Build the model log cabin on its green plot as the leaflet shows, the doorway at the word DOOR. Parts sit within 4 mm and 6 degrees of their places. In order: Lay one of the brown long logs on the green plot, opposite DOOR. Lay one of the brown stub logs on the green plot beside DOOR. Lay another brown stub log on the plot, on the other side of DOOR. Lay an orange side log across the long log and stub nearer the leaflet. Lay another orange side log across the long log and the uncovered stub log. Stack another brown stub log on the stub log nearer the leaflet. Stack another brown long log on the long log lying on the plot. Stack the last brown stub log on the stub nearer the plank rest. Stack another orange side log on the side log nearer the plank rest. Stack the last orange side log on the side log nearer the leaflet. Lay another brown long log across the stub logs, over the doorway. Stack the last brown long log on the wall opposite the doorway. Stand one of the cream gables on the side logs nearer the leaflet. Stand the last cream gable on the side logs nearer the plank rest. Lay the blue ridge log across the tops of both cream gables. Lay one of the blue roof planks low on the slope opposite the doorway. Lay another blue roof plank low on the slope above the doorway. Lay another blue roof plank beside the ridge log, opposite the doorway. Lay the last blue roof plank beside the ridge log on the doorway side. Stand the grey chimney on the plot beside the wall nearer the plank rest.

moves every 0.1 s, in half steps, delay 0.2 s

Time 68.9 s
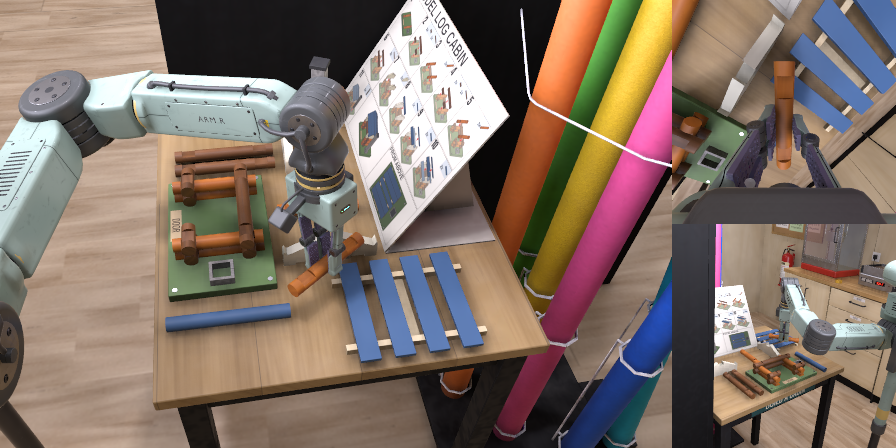C546 R501675400507600493570490429020e414635425

R390490530496548501500e384478480
R395490543498546500500e390484474
R405492557498540500500e402480469
R421498565498534500500e418480469
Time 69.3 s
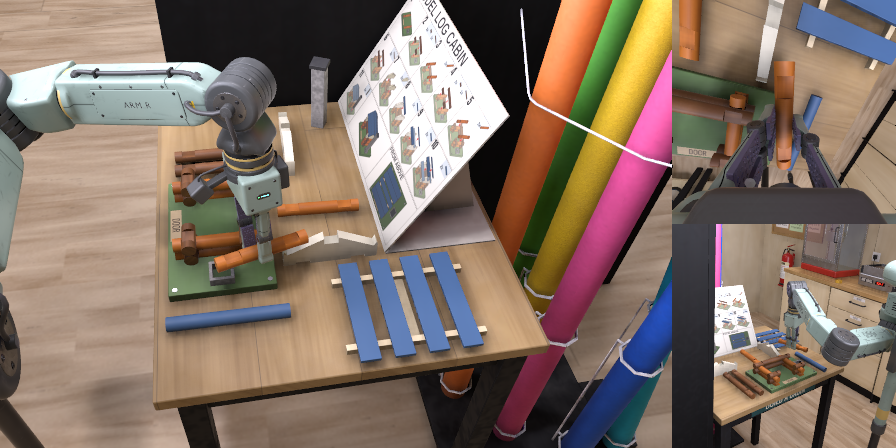C546 R477673404505599490541489409020e390633423

R445506551498522500500e447494478
R467514533498514500500e470510489
R485512516
hold
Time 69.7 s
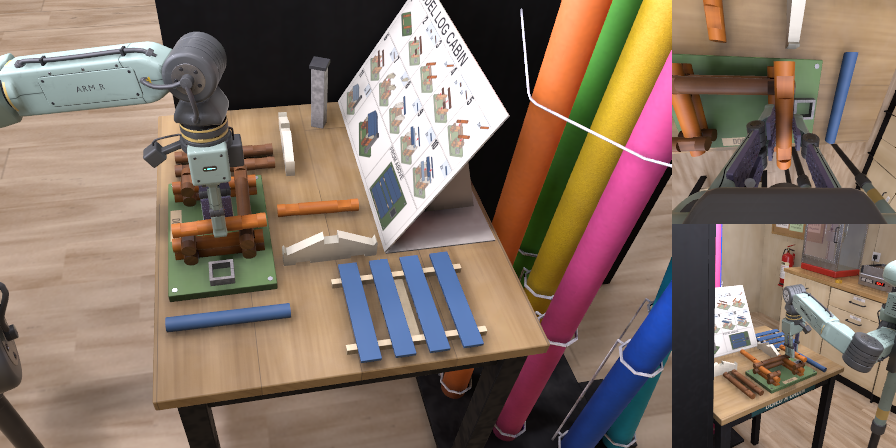C546 R462673415503599487521487403020e373630417

R500500500502500500500
hold
R502502500
R502508500
